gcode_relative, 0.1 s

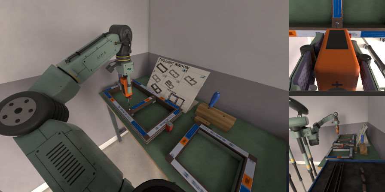R 623 269 219, -2 1 -100, -49 -87 0, 41. Base. Camera 238 29 506, 75 27 -61, 33 -94 0

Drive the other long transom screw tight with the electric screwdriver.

G91 G1 X-0.2 Y-0.2 Z-2.8 A0.0 B0.0 C0.0 S31.9
